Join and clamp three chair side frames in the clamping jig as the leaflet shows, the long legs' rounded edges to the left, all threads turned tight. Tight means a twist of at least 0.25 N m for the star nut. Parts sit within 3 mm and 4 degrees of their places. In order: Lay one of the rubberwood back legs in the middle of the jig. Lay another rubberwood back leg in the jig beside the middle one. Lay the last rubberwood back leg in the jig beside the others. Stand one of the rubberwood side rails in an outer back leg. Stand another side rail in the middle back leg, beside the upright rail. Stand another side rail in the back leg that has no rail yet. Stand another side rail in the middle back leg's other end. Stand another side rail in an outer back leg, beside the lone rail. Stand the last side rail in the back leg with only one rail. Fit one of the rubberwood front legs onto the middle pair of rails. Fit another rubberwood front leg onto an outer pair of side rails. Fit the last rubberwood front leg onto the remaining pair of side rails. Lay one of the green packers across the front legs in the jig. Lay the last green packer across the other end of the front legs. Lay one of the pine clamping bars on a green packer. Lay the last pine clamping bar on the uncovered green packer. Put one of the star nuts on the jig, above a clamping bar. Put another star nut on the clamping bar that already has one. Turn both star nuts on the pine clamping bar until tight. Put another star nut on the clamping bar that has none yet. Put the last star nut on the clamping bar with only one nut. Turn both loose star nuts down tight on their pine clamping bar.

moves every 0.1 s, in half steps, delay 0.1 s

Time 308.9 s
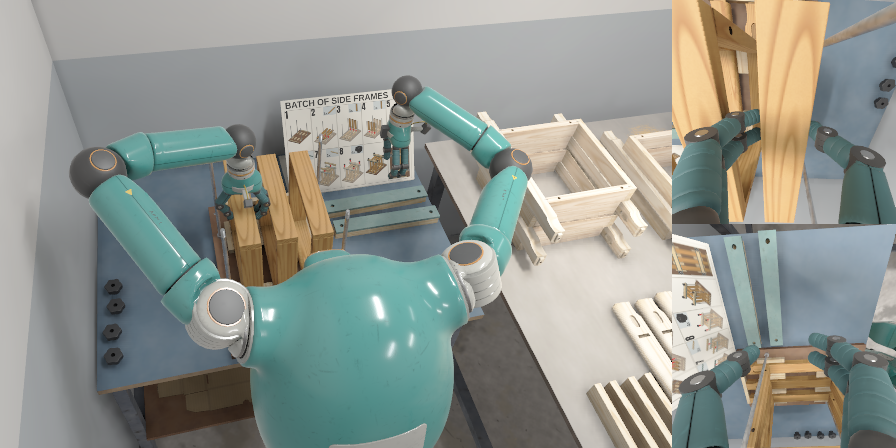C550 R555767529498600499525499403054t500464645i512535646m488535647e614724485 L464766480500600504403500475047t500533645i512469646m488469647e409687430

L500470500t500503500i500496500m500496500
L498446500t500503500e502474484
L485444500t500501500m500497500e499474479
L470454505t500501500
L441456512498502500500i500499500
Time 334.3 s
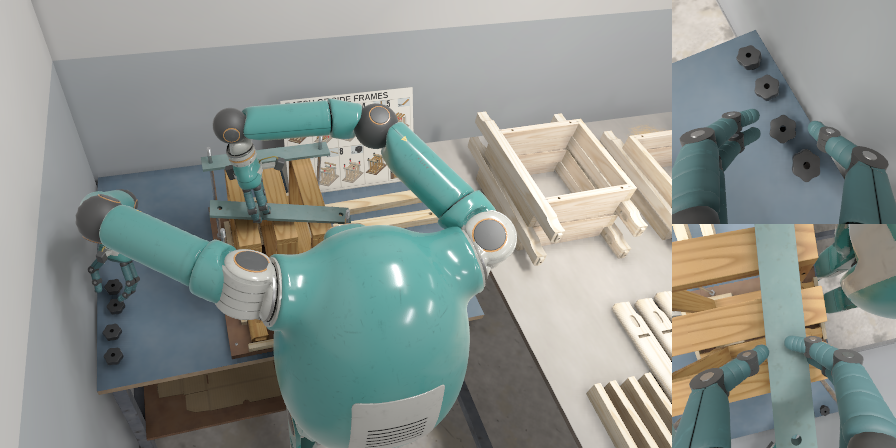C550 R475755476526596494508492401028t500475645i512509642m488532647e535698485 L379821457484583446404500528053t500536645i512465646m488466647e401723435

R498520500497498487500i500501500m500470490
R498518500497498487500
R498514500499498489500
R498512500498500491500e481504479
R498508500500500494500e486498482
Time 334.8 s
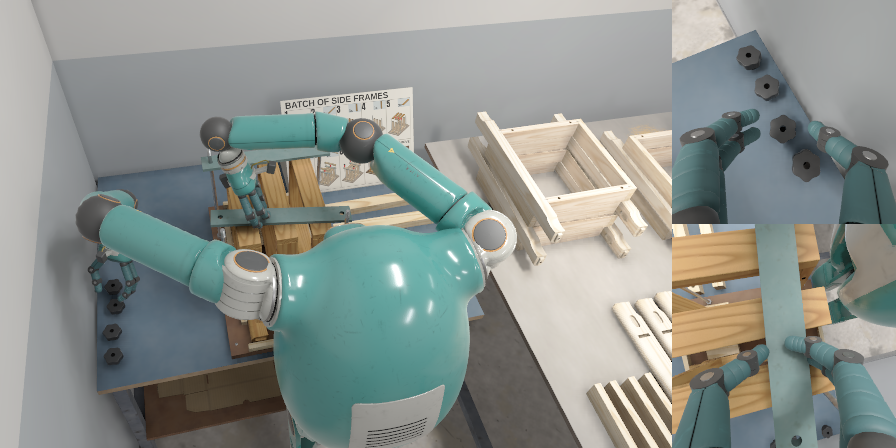C550 R475760476538592492509488401028t500475645i512509642m488532647e528704479 L379821457484583446404500528053t500536645i512465646m488466647e401723435

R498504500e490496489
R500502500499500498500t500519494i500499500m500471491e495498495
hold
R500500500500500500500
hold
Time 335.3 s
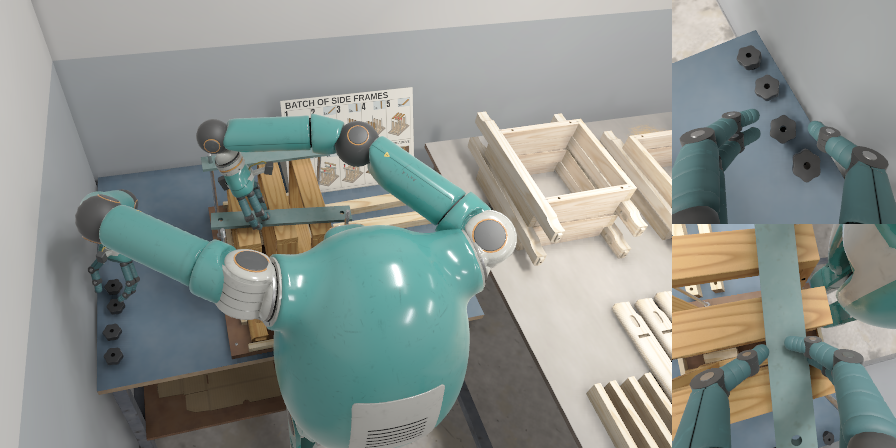C550 R474761476541591491508487401028t500475645i512508642m488532647e525703476 L379821457484583446404500528053t500536645i512465646m488466647e401723435

R500500500t500515495m500478494
Rt500505499m500492499
R500498500t500499500i500501500m500501500
Rt500498500i500503500m500502500
R500496500t500497500i500504501m500503500
Rt500496500i500505501m500503500
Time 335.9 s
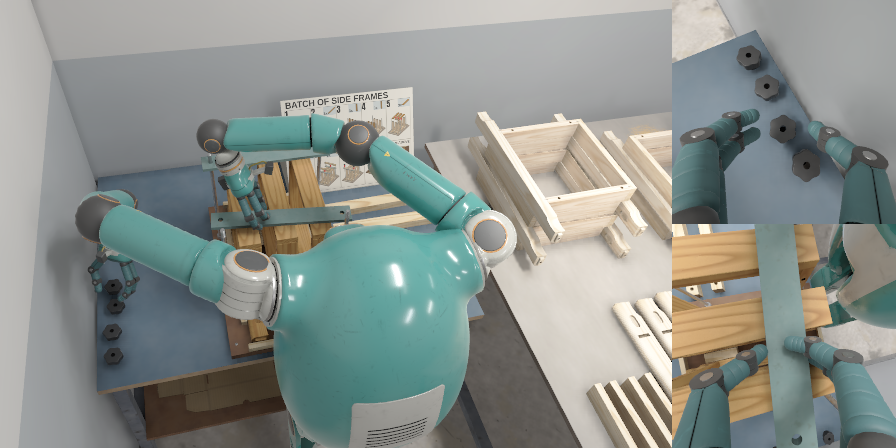C550 R474760476540591492508487401032t500473645i512509642m488534647e526703476 L379821457484583446404500528053t500536645i512465646m488466647e401722434

R500494500t500489500i500521503m500509499
R500474500t500491500i500522504m500505499
R500448502500500502500i500520503m500501499e502468490
R499432506499500512500i500511502m500496500e519444499
R499428510500500523500t500501500i500504501e539436518
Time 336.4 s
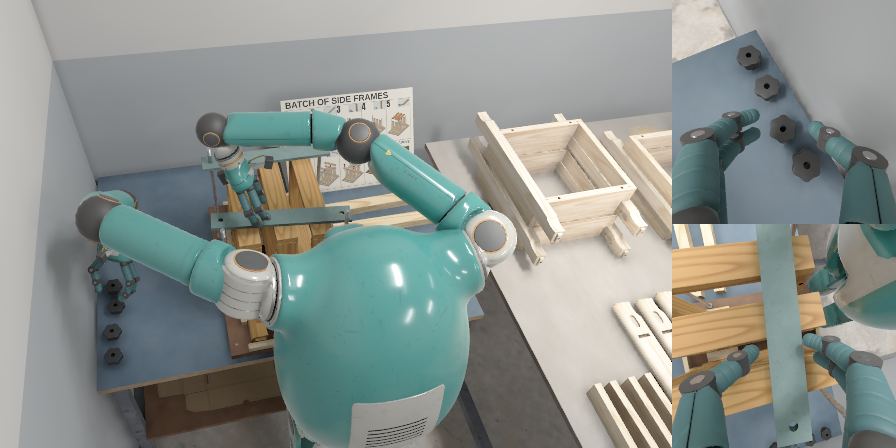C550 R474755476540591491508487401055t500463645i512531646m488540647e526700475 L379821457484583446404500528053t500536645i512465646m488466647e401723434

R502438509501500529500t500502500i500500501m500499500e553444534
R503454505500498531500t500506500i500496500m500498500e562454541
R507470496502492532500t500501500i500501500m500498500
R509486488507488531500t500499500i500501500
R510502486508484527500
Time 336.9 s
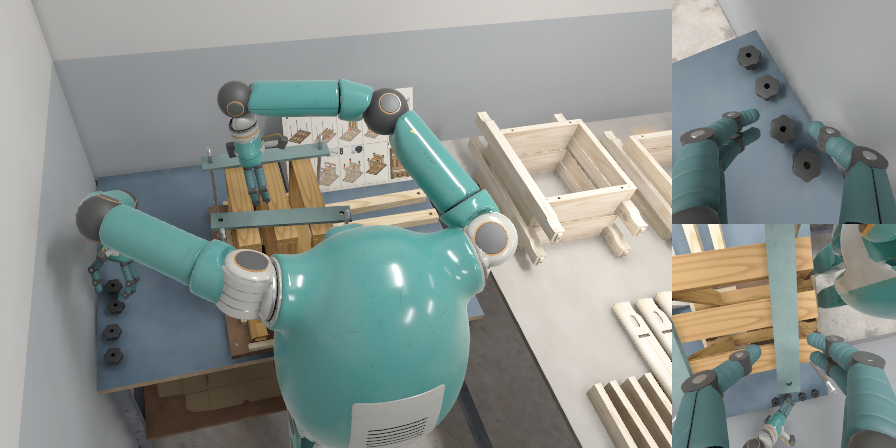C550 R474740477515599493514491401051t500466645i512533647m488537647e540685483 L379821457484583446404500528053t500536645i512465646m488466647e401723435

R507518487507484522500m500499500
R504532493505490514500
R502538499
R500526500
R500510500
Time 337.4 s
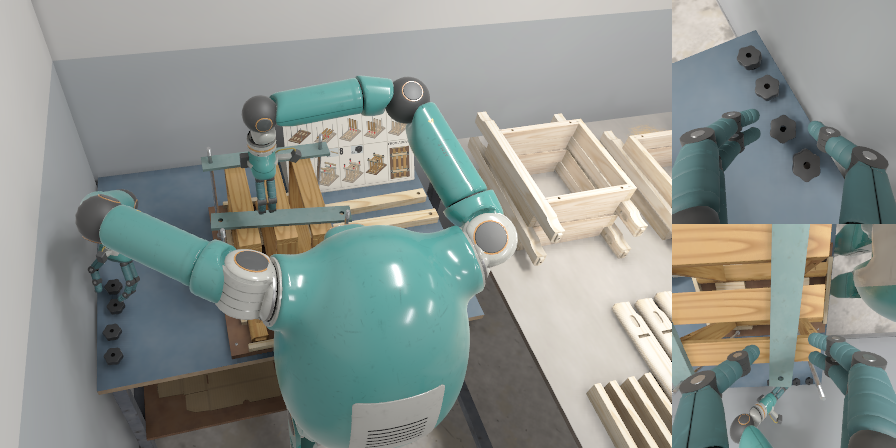C550 R475746475499600500525500403054t500464645i512534647m488535647e549685490 L379821457484583446404500528053t500536645i512465646m488466647e401723434

hold
hold
R500522500500512500500e500500500
R500542500500524500500e500506502
R500548498500518500500e497514505
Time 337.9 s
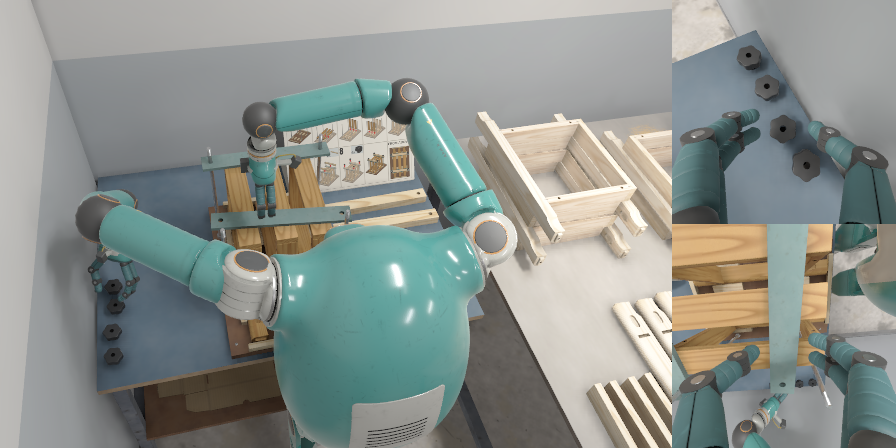C550 R475750475500600500519500402054t500464645i512534647m488535647e549685490 L379821457484583446404500528053t500536645i512465646m488466647e401722434

R500544500e496518507
R500544500500502500500e496520507
R500538500t500504500i500496500m500496500e497516505
R500524500t500505500i500495500m500495500
R500510500i500495500m500495500
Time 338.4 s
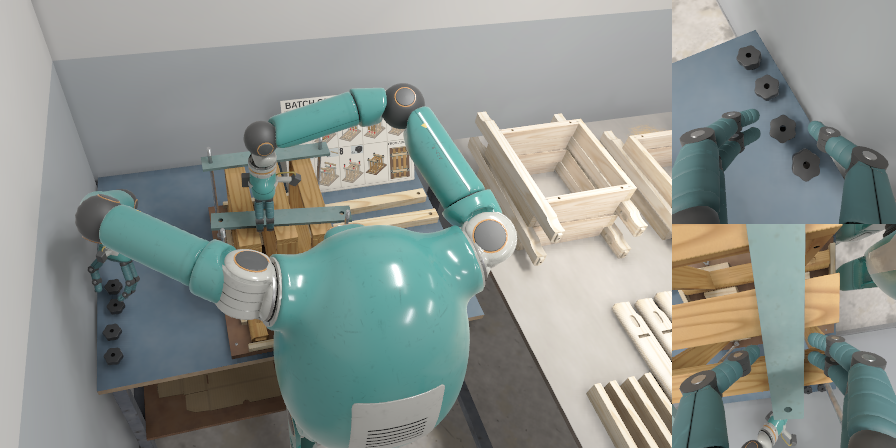C550 R475761475499600500513500401051t500466645i512533647m488534646e548690492 L379821457484583446404500528053t500536645i512465646m488466647e401722434

Rt500505500i500495500m500495500
R500506502t500505500i500495500
Rt500499500i500499500m500496500
Rt500499500m500496501
R502506500
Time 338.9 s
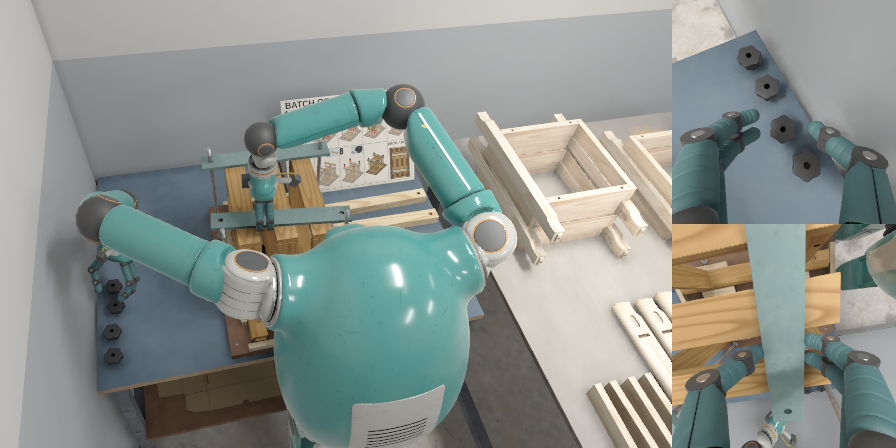C550 R475761475499600499513499401044t500468646i512529647m488530646e548690492 L379821457484583446404500528053t500536645i512465646m488466647e401723435

Rm500496501
Rt500506499i500495499m500498500
Rt500515496i500488497m500491498
Rt500524493i500482495m500485496
Rt500524492i500482495m500483496
Rt500524492i500481495m500483496
Rt500524492
R500506502
R500502502i500481494
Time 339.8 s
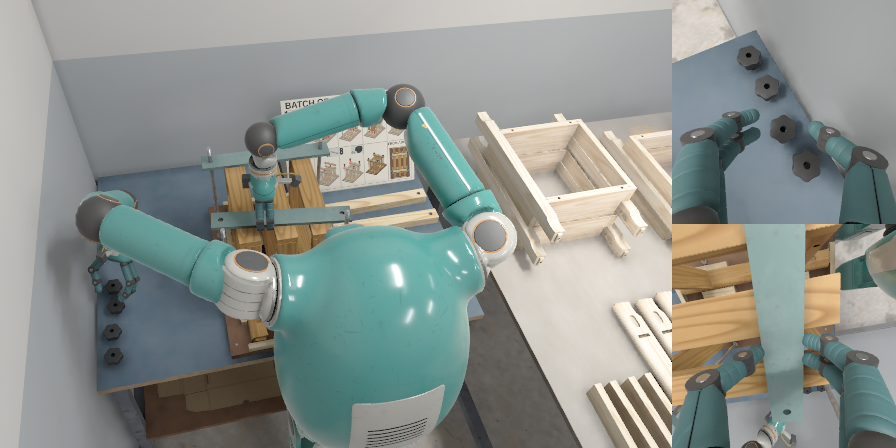C550 R475761475499600499513499401040t500470645i512527646m488527645e548690492 L379821457484583446404500528053t500536645i512465646m488466647e401723434

R500486500
R500462500
R500438500
R503426497
R506426485502496499500e507460481
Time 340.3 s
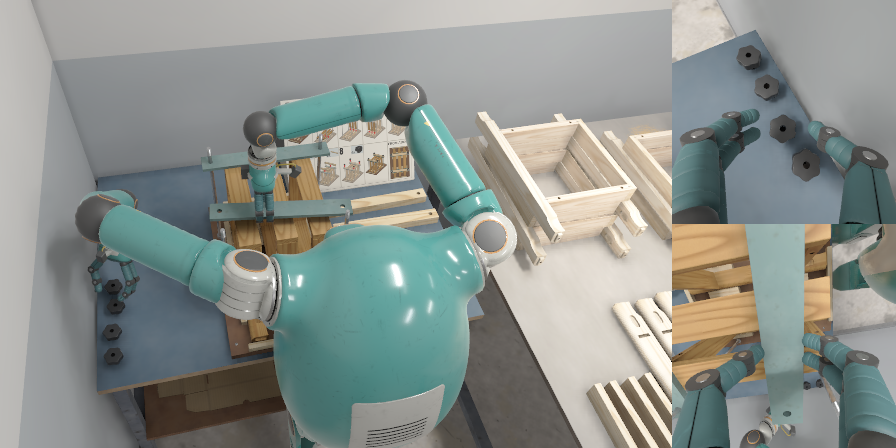C550 R476750475499600500513500401040t500470645i512527646m488527646e549686491 L379821457484583446404500528053t500536645i512465646m488466647e401722434

R507432471500494498500e504458476
R509448463500490498500
R510466459500488498500
R513490458500488498500
R511508457500490502500
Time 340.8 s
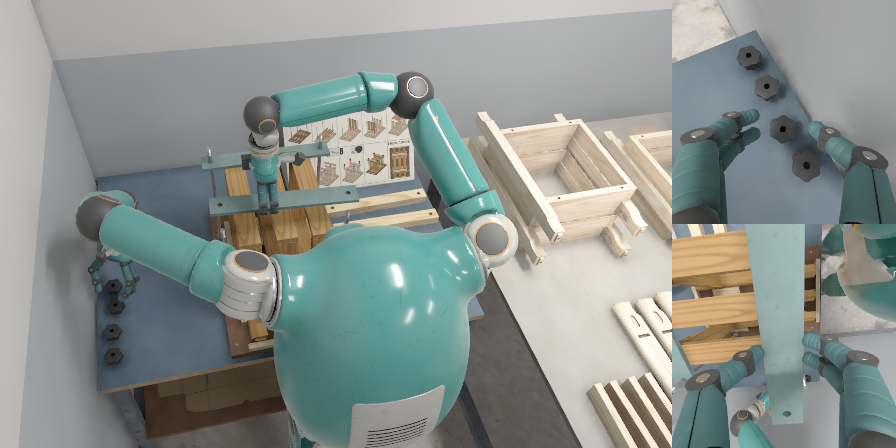C550 R478738466500600501521501402040t500470645i512527646m488527646e550678486 L379821457484583446404500528053t500536645i512465646m488466647e401723434

R507528471498494501500
R505536487
R501526496e497506503
R500510500
hold
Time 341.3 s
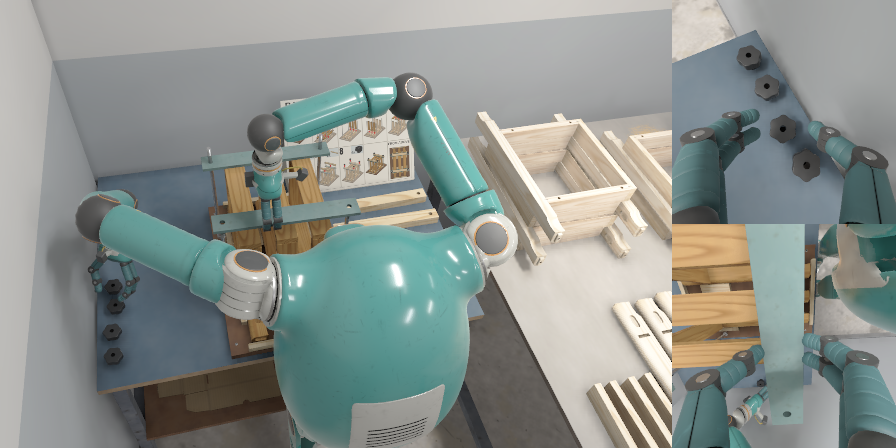C550 R479744461500600500524500403040t500470645i512527646m488527646e549680487 L379821457484583446404500528053t500536645i512465646m488466647e401722434

hold
R499504498499498498500
R497508497499498496500
R496512499499500496500
R498510500
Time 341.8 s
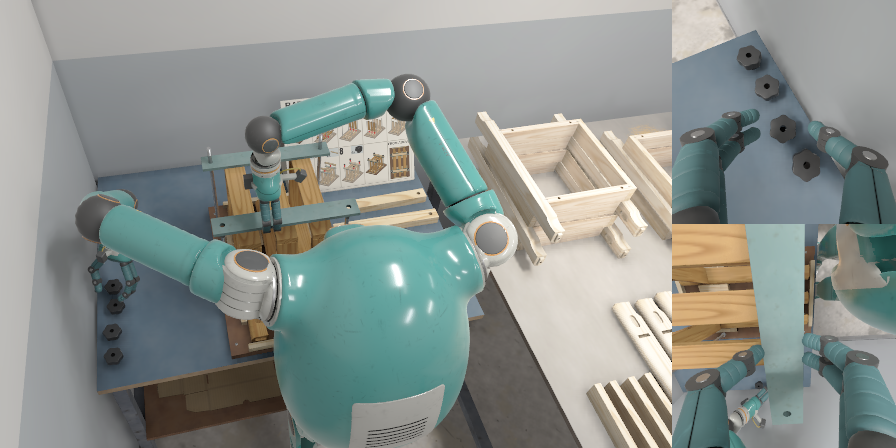C550 R479746460501600499525499403040t500470645i512527646m488527646e548680487 L379821457484583446404500528053t500536645i512465646m488466647e401722434

R500510500
R500512500
R500516500
R500518500
R500520500
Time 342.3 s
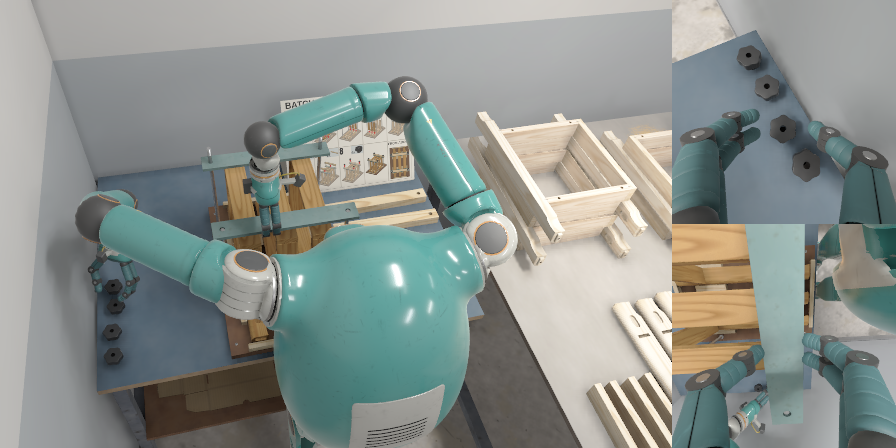C550 R479749460502600499525499403040t500470645i512527646m488527646e547682488 L379821457484583446404500528053t500536645i512465646m488466647e401722434

R500520500
R500514502
hold
R498502500
R499502498
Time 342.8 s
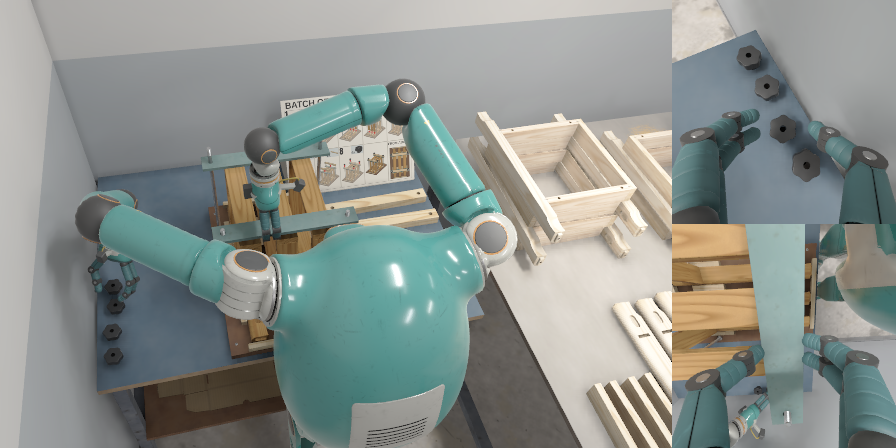C550 R479753461502600499525498403040t500470645i512527646m488527646e547684488 L379821457484583446404500528053t500536645i512465646m488466647e401722434

R501502496
R503502497
R504504501
hold
R500502502
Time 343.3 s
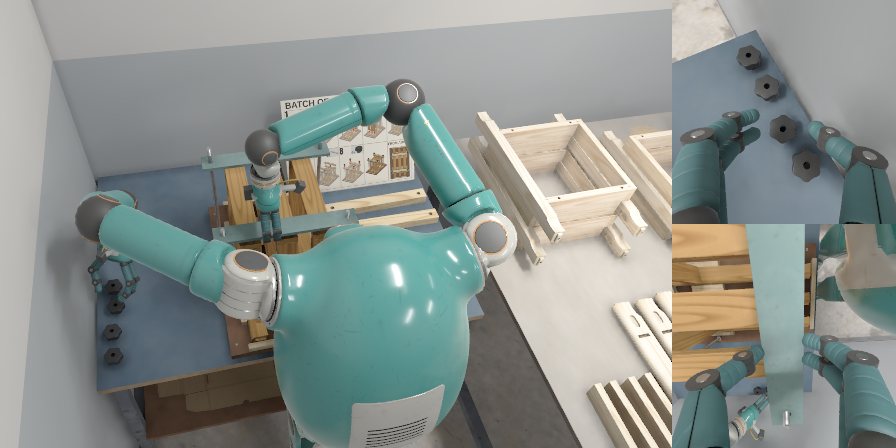C550 R479754460502600499525499403040t500470645i512527646m488527646e547685489 L379821457484583446404500528053t500536645i512465646m488466647e401723434

hold
R498502500
R498502500
R500502500
hold
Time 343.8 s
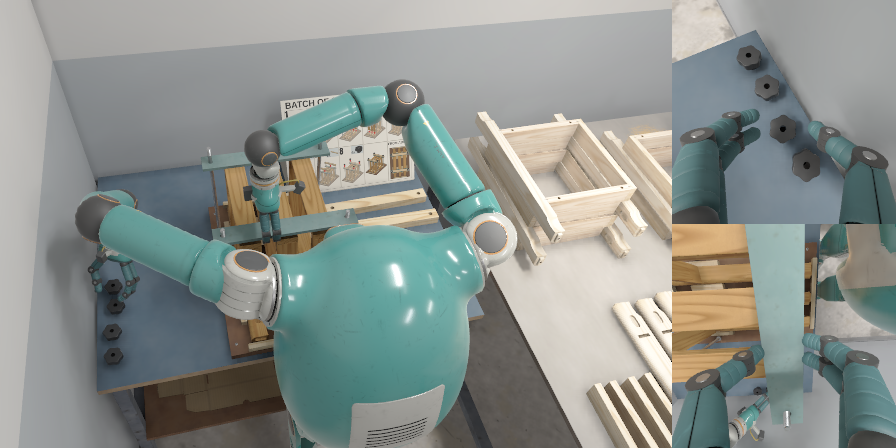C550 R479754460502600499525499403040t500470645i512527646m488527646e547685489 L379821457484583446404500528053t500536645i512465646m488466647e401722434

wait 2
R500508500
R500516500e500502500
R500520500e496502499
R500518500
R500520500
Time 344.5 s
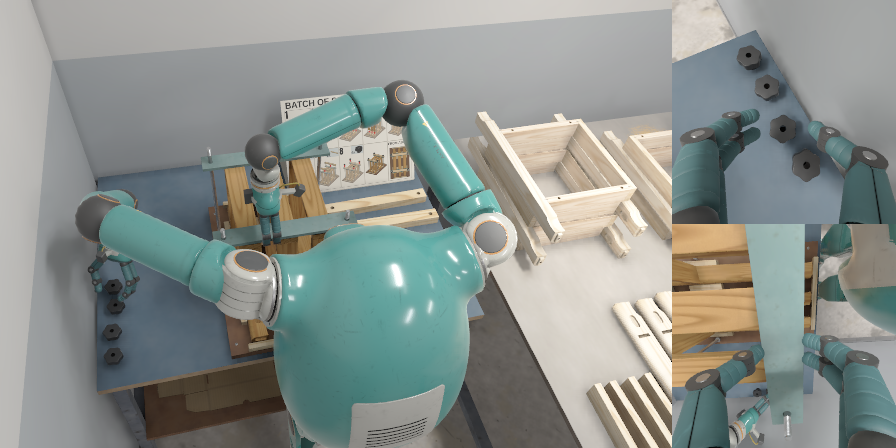C550 R479757460502600499525499403040t500470645i512527646m488527646e546685489 L379821457484583446404500528053t500536645i512465646m488466647e401722434

R500518500
R500514500
R500510500t500518495i500486496m500486497
Rt500506499i500495499m500495499
R500498500t500499500i500501500m500501500
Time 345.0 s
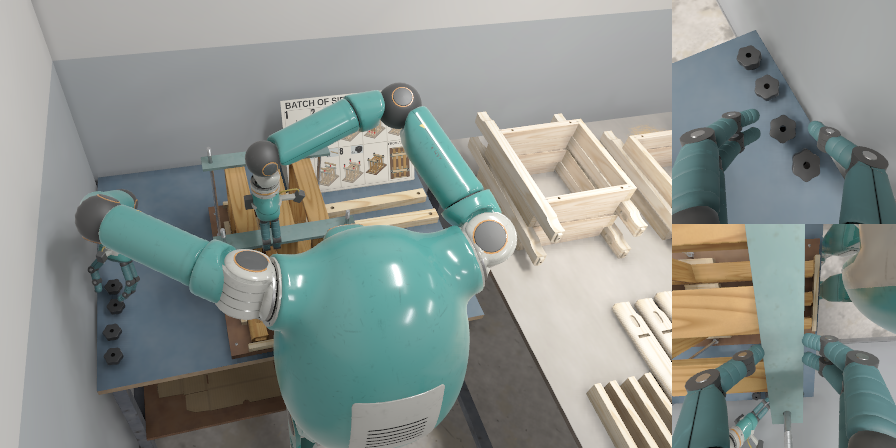C550 R479761461502600499525499403040t500470645i512527646m488527646e546688489 L379821457484583446404500528053t500536645i512465646m488466647e401722434

Rt500498500i500502500m500502500
R500494500t500497500i500503500m500503500
R500472500t500496500i500504500m500504500
R502450500t500496500i500505500m500505500
R508452508501498502500t500498500
R516464519t500504500i500498500m500498501e530480505
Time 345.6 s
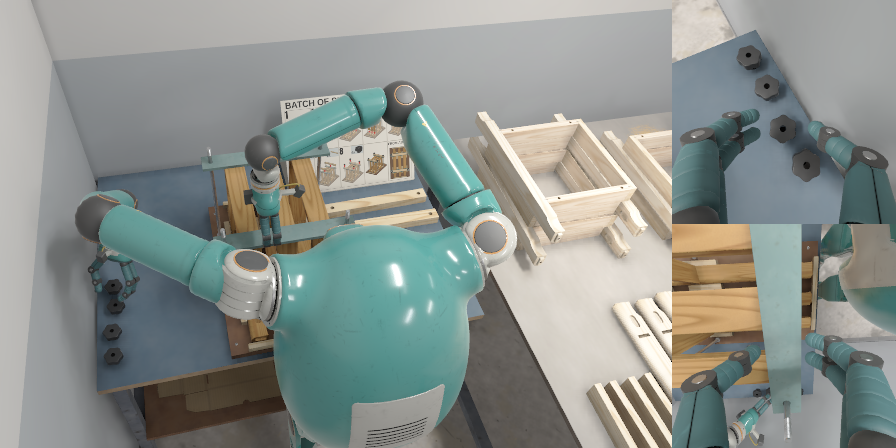C550 R479755461502600499525499403050t500465645i512532647m488532646e547685489 L379821457484583446404500528053t500536645i512465646m488466647e401722434

R535474540500496506500t500505499i500495499m500496500e554484522
R553480559499494510500t500503500i500497500m500497500e583492540
R568488575499492512500t500506499i500496499m500496499e601506550
R572486580498490514500t500512498i500491499m500491499e610510545
R574492581500490515500t500502500i500498500m500498500e616516538
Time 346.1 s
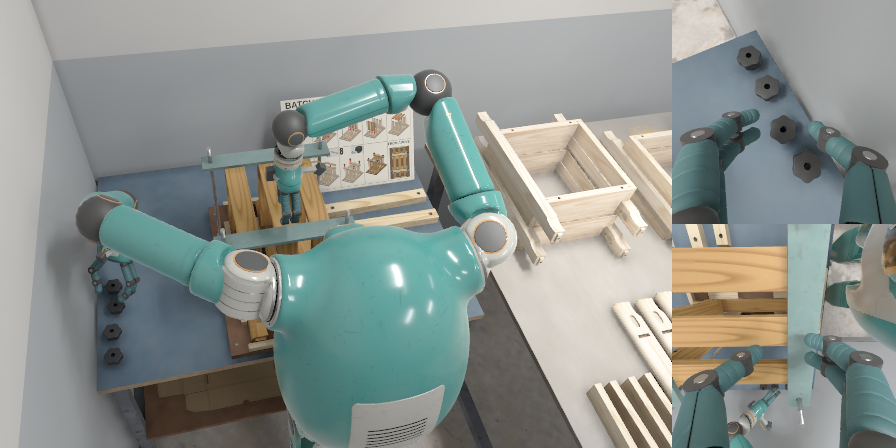C550 R490749473494600499529501404044t500469645i512530646m488530646e564683496 L379821457484583446404500528053t500536645i512465646m488466647e401723435

R575502579500490515500t500496501i500502501m500502501e616524530
R573516578498492514500i500505501e614536523
R573526578498492514500t500496501e611542516
R571538576497496514500e607548509
R569548571495500513500e596552504
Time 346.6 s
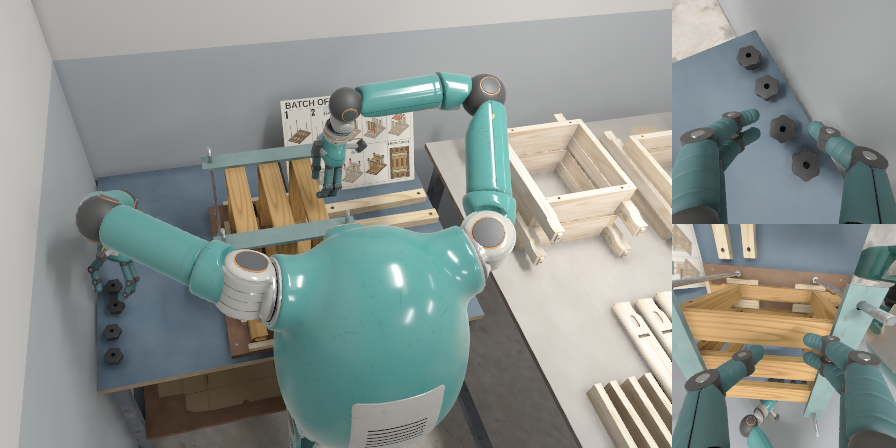C550 R509750494480598497537505407043t500469645i512529647m488529647e596690504 L379821457484583446404500528053t500536645i512465646m488466647e401722434

R564556564496502509500e583548496
R563568559494504507500e569548495
R560570557497506505500
R558576554497508503500
R557576552498506501500
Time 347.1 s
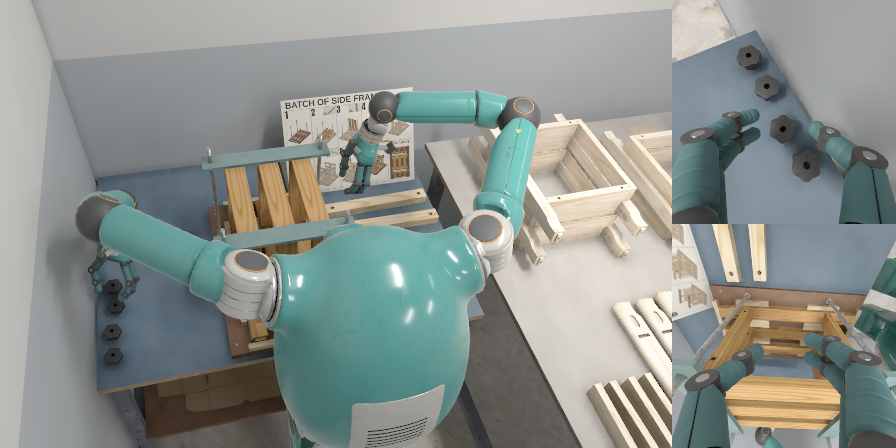C550 R527767511472596493535504406044t500469646i512530647m488530647e617704503 L379821457484583446404500528053t500536645i512465646m488466647e401723435

R558580550498506501500
R558580548498506501500
R556580547e528534488
R556582547500504500500e523532491
R556582547498506501500e518536492
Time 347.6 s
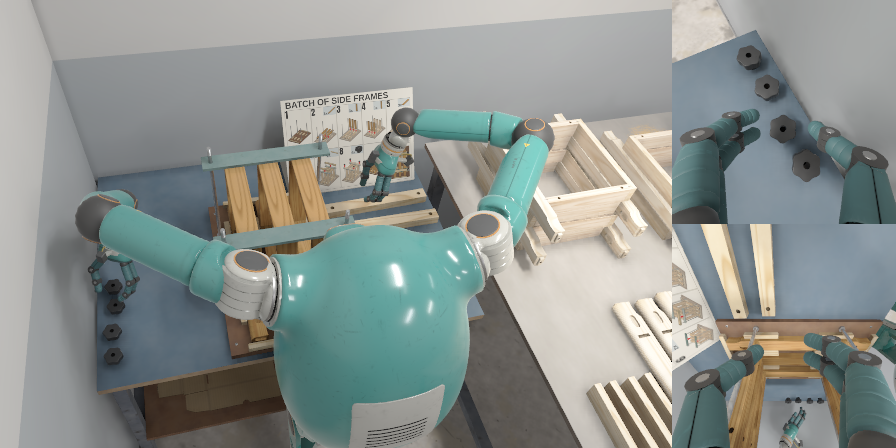C550 R543788525470595492530502405044t500469646i512530647m488530647e628715501 L379821457484583446404500528053t500536645i512465646m488466647e401722434

R555584545498506501500
R554578547500504500500
R550578540500504500500
R543572534500504500500
R529560524500504500500
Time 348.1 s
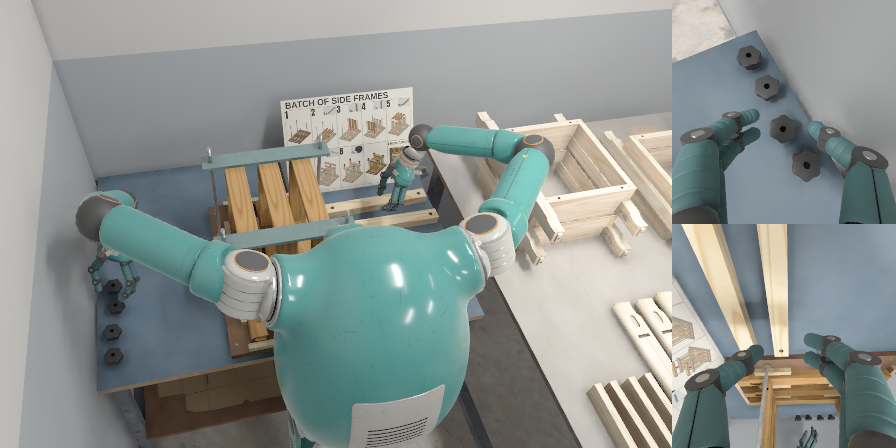C550 R558810536469595492526500403044t500469646i512530647m488530647e631727499 L379821457484583446404500528053t500536645i512465646m488466647e401723434

R514548512
R503528503
R500510500
hold
R500500500
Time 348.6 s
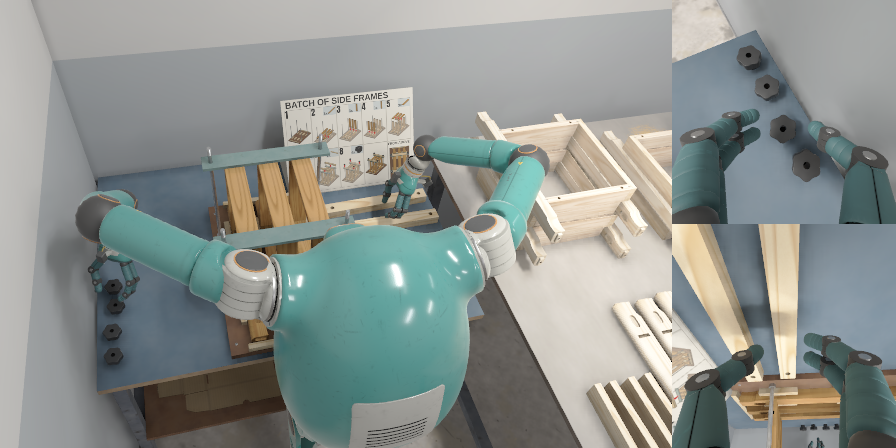C550 R562821540469595492525500403044t500469646i512530647m488530647e630733499 L379821457484583446404500528053t500536645i512465646m488466647e401722434

R500504500
R504522499
R509542498500500498500e493516502
R508550500e489520503
R502546500
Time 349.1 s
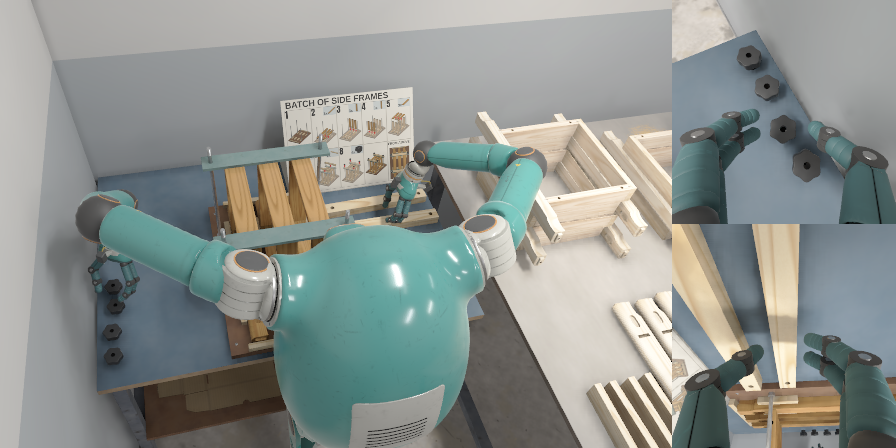C550 R563827539470595492525500403044t500469646i512530647m488530647e630735499 L379821457484583446404500528053t500536645i512465646m488466647e401723435

R502544500
R500540498t500504500i500496500m500496500
R500524500t500505500i500495500m500495500
R500510500t500505500i500495500m500495500
R500502502t500505500i500495500m500495500
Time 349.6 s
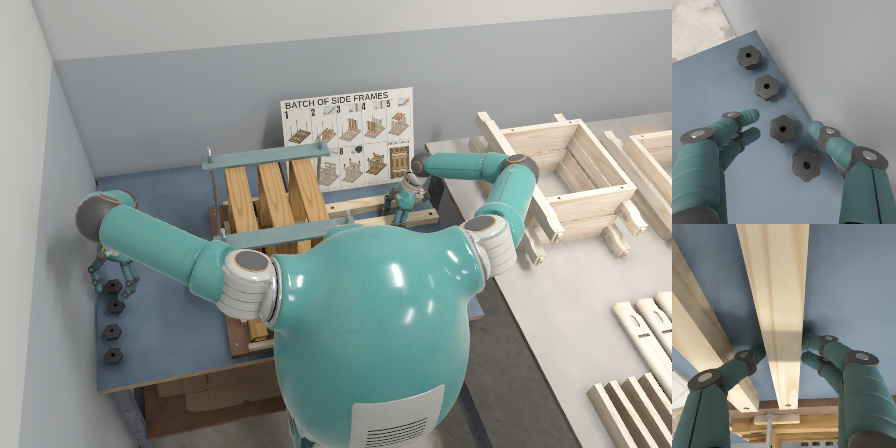C550 R563836539470595493525500403037t500472646i512526647m488526647e627741499 L379821457484583446404500528053t500536645i512465646m488466647e401722434

R500502500t500505500i500495500m500495500
Rt500501500i500499500m500499500
Rt500509497i500493498m500493498
Rt500518493i500487495m500486495
Rt500524490i500482494m500481494
R500496500m500482494
R500478500t500523491i500482494m500482494
R500456500
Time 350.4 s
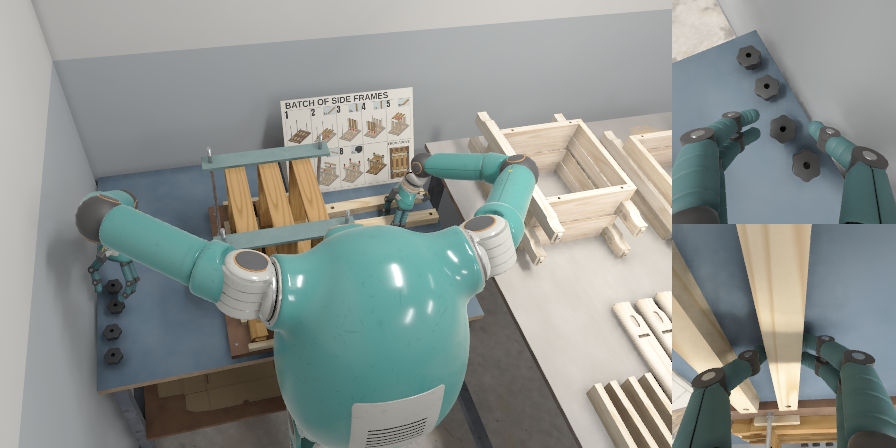C550 R564835539470595493525500403030t500476645i512523646m488523646e627741499 L379821457484583446404500528053t500536645i512465646m488466647e401723435

R500434500
R499420498e517450498
R497404495498498500500e517440498
R494396492498496501500e518442494
R491394487498494501500e516446494
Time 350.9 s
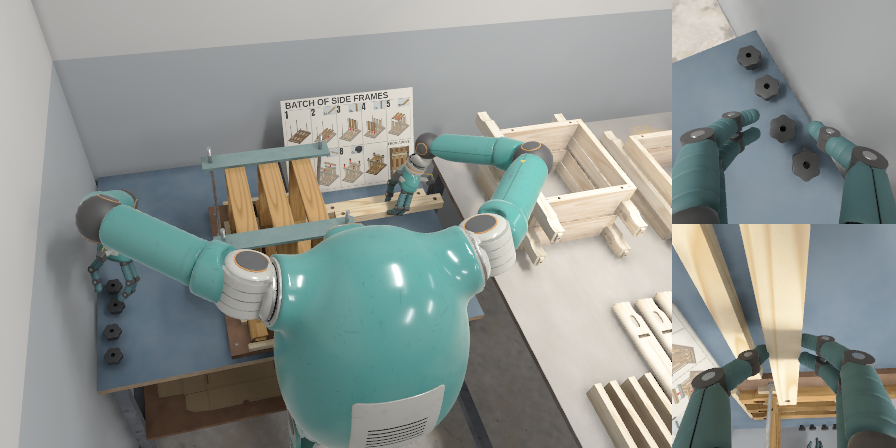C550 R563815539470595492525500403030t500476645i512523646m488523646e631730498 L379821457484583446404500528053t500536645i512465646m488466647e401722434

R489390487498494501500i500480493m500487496e512446493
R487390486496494501500e508450494
R485388486496494501500e503452495
R481390485496494501500e499454496
R479392486496494501500e494456499
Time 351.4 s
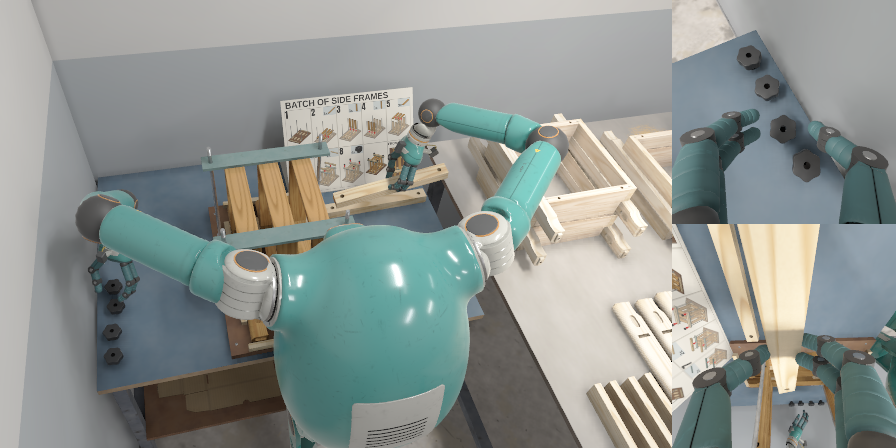C550 R559786535469594488530498405028t500477645i512524647m488520646e635716496 L379821457484583446404500528053t500536645i512465646m488466647e401723435

R475392485496494501500e487460501
R470396486496494501500e483462504
R462394488498492501500e471462509
R453402488496492501500e461466515
R440408491496492501500e448468520
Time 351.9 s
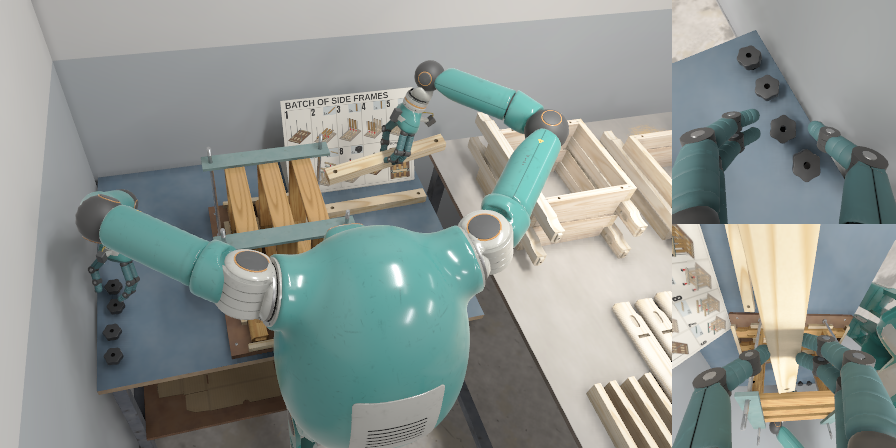C550 R551757531469594483536495407028t500477645i512524647m488520646e631705497 L379821457484583446404500528053t500536645i512465646m488466647e401723435

R429418494496492501500e434470524
R416430499498494501500e421474527
R406446503498496501500e411478527
R398456505e401480522
R395464508e397482517 L500500500
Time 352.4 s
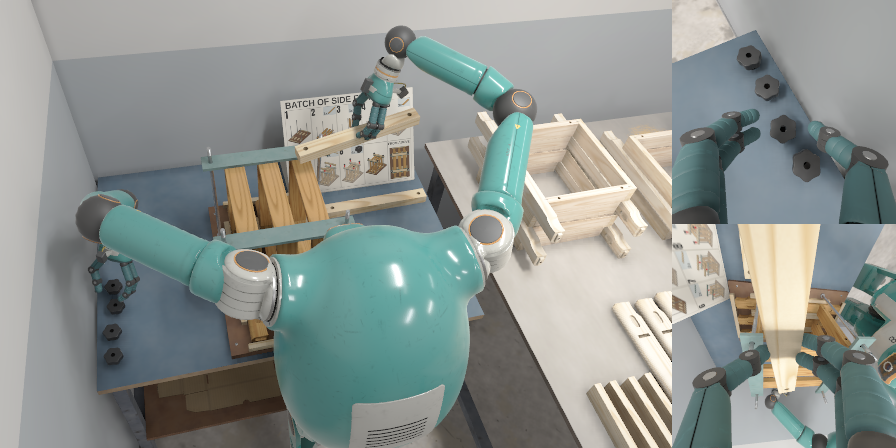C550 R529738531469593479541493409028t500477645i512524647m488520646e612697503 L379821457484583446404500528053t500536645i512465646m488466647e401723435

R393470508502502500500e394484510
R391476505504506499500e392484501
R390480503506510500500e392484493
R389490497506512500500e396488486
R391506489507514498500e401496483
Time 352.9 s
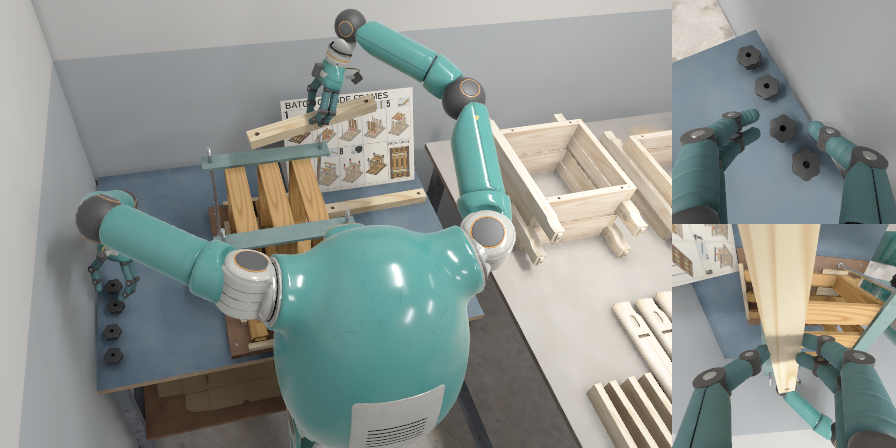C550 R500731533469594482536494407028t500477645i512524647m488520646e583693505 L379821457484583446404500528053t500536645i512465646m488466647e401722434

R395516484509514496500e408500479
R410524481509514498500e425504479
R432528483506512500500e445506482
R458532487e471510491
R481540495502504500500
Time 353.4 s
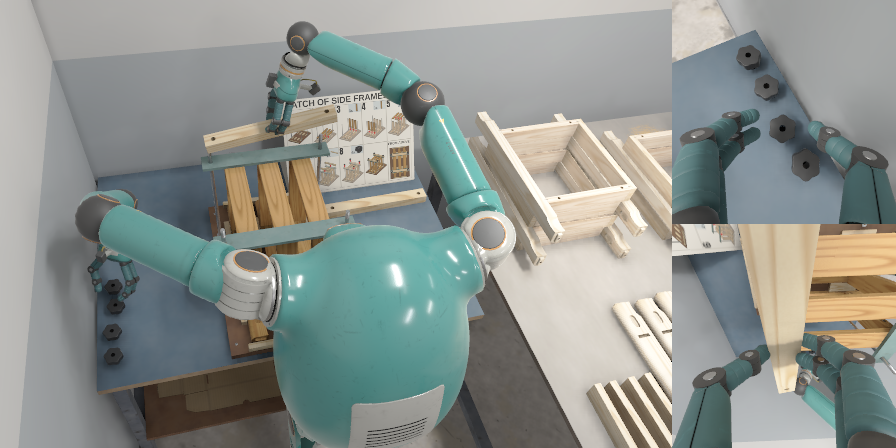C550 R475738528470595492525500403028t500477645i512524647m488520646e559694499 L379821457484583446404500528053t500536645i512465646m488466647e401722434

R494528499
Ri500479492
hold
hold
R501492502499500498500
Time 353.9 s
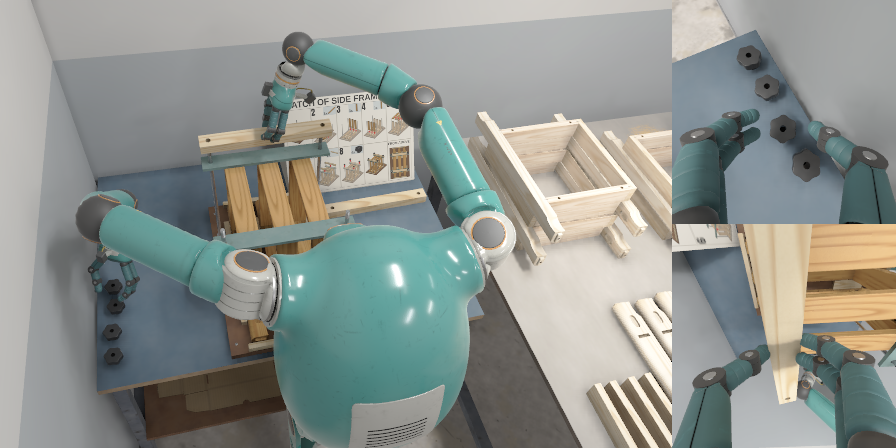C550 R474741528470595493525500403028t500477645i512524647m488520646e559696500 L379821457484583446404500528053t500536645i512465646m488466647e401722434

R500486502496500499500
R500488502494500499500
R500494502494500499500
R499496504492500500500
R497498503492500500500
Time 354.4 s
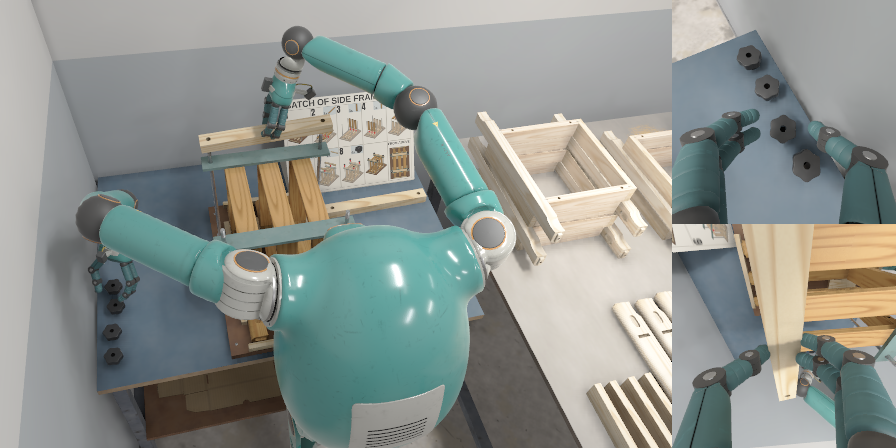C550 R474739528471595488524496403028t500477645i512524647m488520646e556696499 L379821457484583446404500528053t500536645i512465646m488466647e401723435

R499500504492498500500
R500500502492500500500
R499500504492500498500
R499500504494500499500
R497498503494500500500
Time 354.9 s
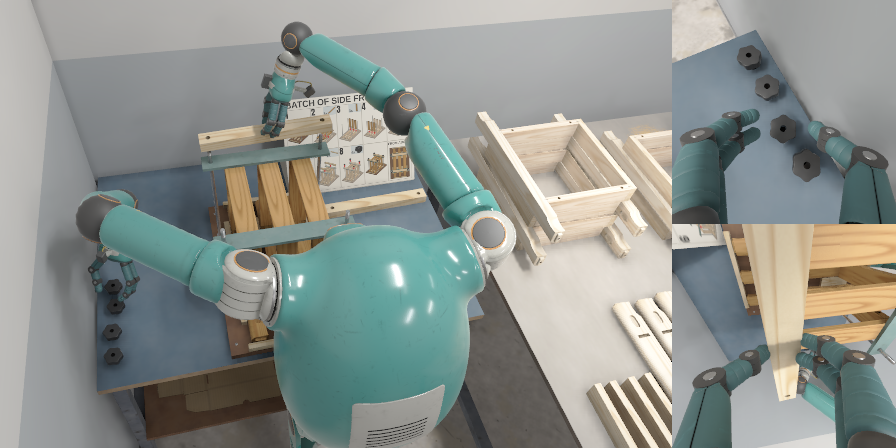C550 R474740529471594481525488404028t500477645i512524647m488520646e551698497 L379821457484583446404500528053t500536645i512465646m488466647e401722435

R499498504492500500500
hold
hold
hold
hold
R502500499 L502500499 B500501500
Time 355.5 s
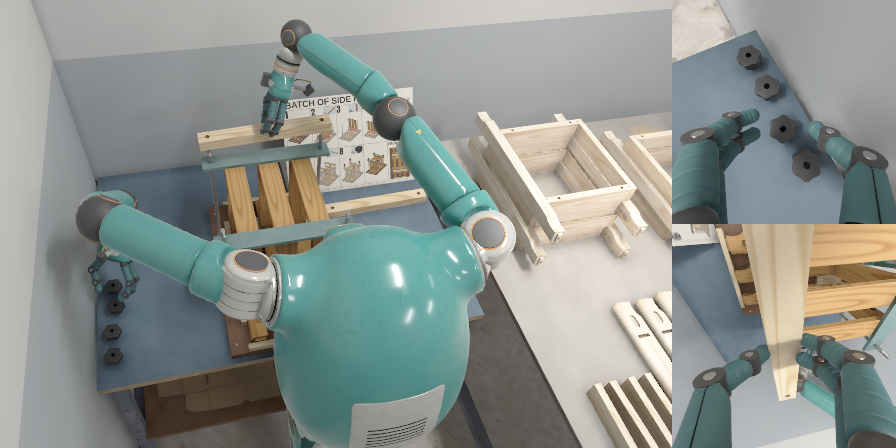C550 R474739530471593477525484404028t500477645i512524647m488520646e545700494 L379821457484583446404500528053t500536645i512465646m488466647e401722435

R507500496 L507500498 B502503500
R514500495 L514500495 B504506500
R517500496 L518500494 B506508500
R522500495 L520502493 B507510500
R523498491 L523500491 B507511500
